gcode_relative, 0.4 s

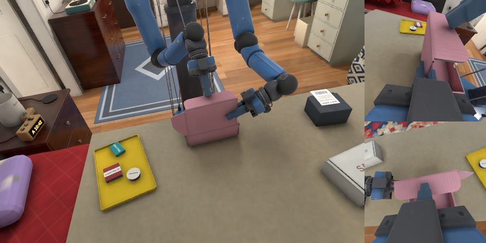R 556 5 233, 67 5 -74, 6 -100 0, 0. L 590 73 141, -1 -91 -41, -100 0 4, 9. Base. Camera 1227 -103 716, -75 0 -66, 12 98 -14

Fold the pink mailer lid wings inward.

T1 G91 G1 X-30.7 Y-54.2 Z16.7 A4.1 B-3.6 C19.2 S37.2
T2 G91 G1 X0.0 Y0.0 Z0.0 A0.0 B0.0 C0.0 S0.0
